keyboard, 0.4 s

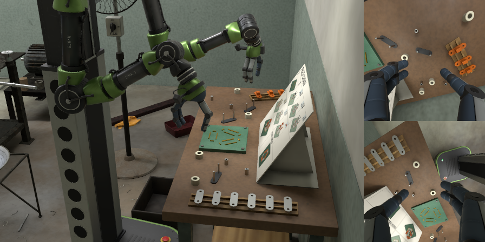R 15 631 1259, 0 100 0, -86 0 51, 64, tips 0 -41 145, 12 40 146, -12 40 146. L 280 664 1762, 0 100 0, 56 0 83, 64, tips 0 41 145, 12 -40 147, -12 -40 147. Base. Camera 820, -1 44 90, 100 3 0

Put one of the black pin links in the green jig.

R> d1 f36 L> f36
